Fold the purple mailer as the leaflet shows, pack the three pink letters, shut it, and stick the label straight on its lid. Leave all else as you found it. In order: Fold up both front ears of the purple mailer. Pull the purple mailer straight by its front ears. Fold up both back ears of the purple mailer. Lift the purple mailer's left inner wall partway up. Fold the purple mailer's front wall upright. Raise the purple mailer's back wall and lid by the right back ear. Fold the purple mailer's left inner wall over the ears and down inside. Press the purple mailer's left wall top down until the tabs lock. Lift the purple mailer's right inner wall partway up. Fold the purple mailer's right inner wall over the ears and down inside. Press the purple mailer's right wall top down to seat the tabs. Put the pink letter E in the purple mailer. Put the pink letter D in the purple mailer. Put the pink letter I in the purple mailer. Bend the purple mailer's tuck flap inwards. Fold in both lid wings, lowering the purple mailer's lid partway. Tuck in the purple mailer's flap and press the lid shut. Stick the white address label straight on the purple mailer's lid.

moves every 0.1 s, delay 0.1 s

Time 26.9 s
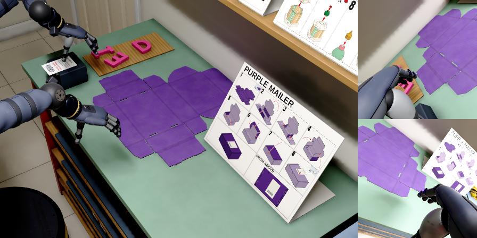C542 R436755522500600500592500540096t515488623i521606624m504606625r487607622l472604602e367689449 L409755626500600500408500460096t515512623i521394624m504394625r487393622l472396602e348719687

hold
R500498500 L500498500
R500492500e500492500 L500492500e500492500
R500484500e500484500 L500484500e500484500
R500478500e500480500 L499478500e500479500
R499474500e498479500 L499474500e500478500
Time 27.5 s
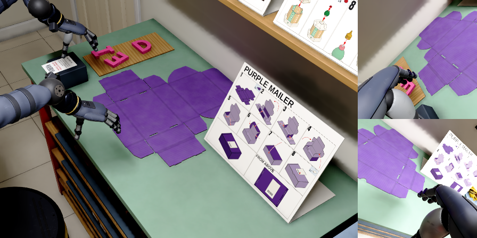C542 R436750522500600500592500540096t515488623i521606624m504606625r487607622l472604602e367685449 L409750626500600500408500460096t515512623i521394624m504394625r487393622l472396602e348715687

R500476500e499479500 L500476500e500478500
R500479500e500479500 L500479500e500479500
R500481500e500480500 L500481500e500480500
R500481500e500481500 L500482500e500481500
R500481500e500481500 L500481500e500481500
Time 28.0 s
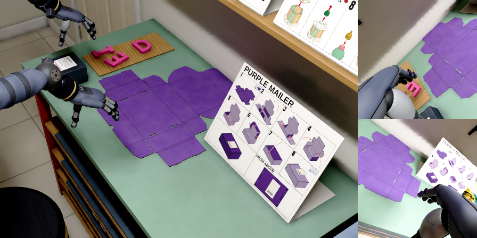C542 R436738522500600500592500540096t515488623i521606624m504606625r487607622l472604602e366674449 L409737626500600500408500460096t515512623i521394624m504394625r487393622l472396602e348703687

R500481500e500481500 L500481500e500481500
R500481500e500481500 L500481500e500481500
R500483500e501481500 L500483500e500482500
R500487500e502482500 L500487500e500484501
Re502490500
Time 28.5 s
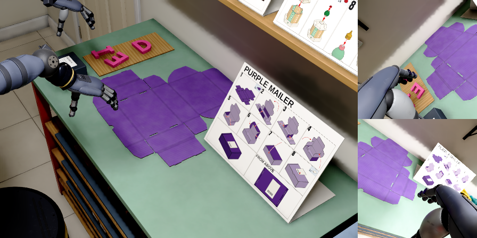C542 R436727522500600500592500540096t515488623i521606624m504606625r487607622l472604602e367661449 L409727626500600500408500460096t515512623i521394624m504394625r487393622l472396602e348691687

hold
hold
R500499500
hold
hold
B498500494
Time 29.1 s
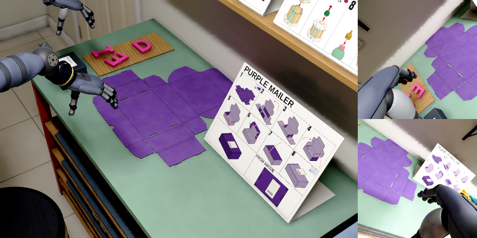C542 R436727522500600500592500540096t515488623i521606624m504606625r487607622l472604602e367661449 L409727626500600500408500460096t515512623i521394624m504394625r487393622l472396602e348691687

B495500485
B492500473
R498499498 B489500462
L499499498 B486501453
R499500498 B484501445
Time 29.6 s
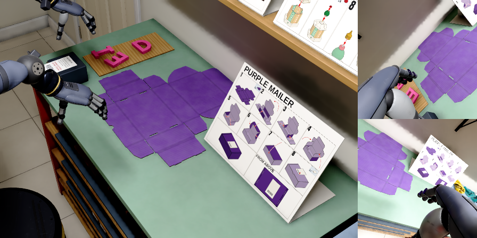C542 R426727506500600500596500529096t515488623i521606624m504606625r487607622l472604602e349661441 L411727613500600500404500470096t515512623i521394624m504394625r487393622l472396602e357691680

B482501438
B480501432
R499499500 L499499499 B478502427
L499499499 B477502424
B477502423
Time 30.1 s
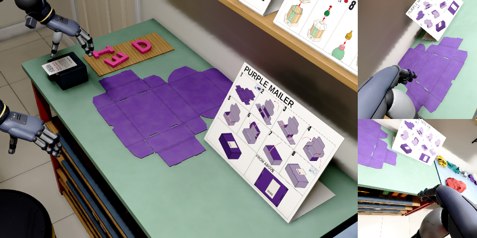C542 R396727473500600500600500503096t515488623i521606624m504606625r487607622l472604602e304661432 L410727580500600500400500497096t515512623i521394624m504394625r487393622l472396602e377691659

B477502424
B477502425
B478502428
B480501433
B482501439
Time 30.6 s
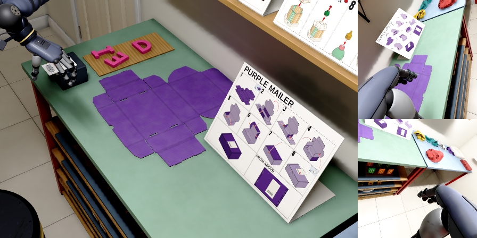C542 R356727449500600500597500475096t515488623i521606624m504606625r487607622l472604602e257661435 L400726548500600500403500525096t515512623i521394624m504394625r487393622l472396602e390691633

B484501446
B486501453
B489501464
R501500501 L501500501 B492501474
B496500485
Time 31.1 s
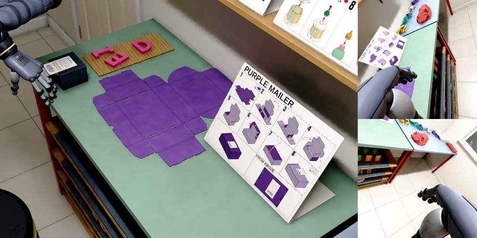C542 R332727441500600500592500460096t515488623i521606624m504606625r487607622l472604602e233661442 L390726532500600500408500540096t515512623i521394624m504394625r487393622l472396602e394691619

R503500501 L502501502 B500500494
B508500497
B519500494
B531500489
B541500485
